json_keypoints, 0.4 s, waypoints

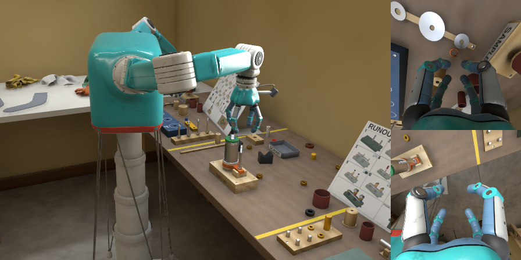R 353 -387 321, 0 1 -100, -71 -70 -1, 60, tips 0 -37 123, 37 0 123, 0 36 124, -37 0 123. L 258 737 76, 0 1 -100, 4 100 1, 31, tips 0 22 123, 22 0 123, 0 -22 123, -22 0 123. Base. Camera 38 -1501 771, 14 92 -38, 99 -14 3
{"right": {"points": [353.3, -388.1, 440.6, 381.7, -359.1, 320.8, 324.9, -415.2, 320.4], "thumb": [0.0, -36.8, 123.0], "index": [36.6, 0.0, 123.4], "middle": [0.0, 36.4, 123.5], "ring": [-36.6, 0.0, 122.9]}, "left": {"points": [257.6, 736.3, 196.3, 258.6, 762.5, 76.5, 256.6, 712.0, 76.1], "thumb": [0.0, 22.1, 123.4], "index": [22.0, 0.0, 123.2], "middle": [0.0, -21.9, 122.8], "ring": [-21.6, 0.0, 122.8]}, "base": [0.0, 0.0, 0.000]}

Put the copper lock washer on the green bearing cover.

{"right": {"points": [353.2, -388.2, 440.5, 381.4, -359.4, 320.7, 324.8, -415.1, 320.3], "thumb": [0.0, -37.1, 123.0], "index": [36.5, 0.0, 123.5], "middle": [0.0, 36.4, 123.6], "ring": [-36.0, 0.0, 122.8]}, "left": {"points": [245.7, 742.0, 169.0, 259.7, 764.7, 49.2, 232.4, 721.0, 48.8], "thumb": [0.0, 22.3, 123.5], "index": [22.6, 0.0, 123.2], "middle": [0.0, -22.5, 122.8], "ring": [-22.4, 0.0, 122.9]}, "base": [-0.1, 0.0, 0.000]}
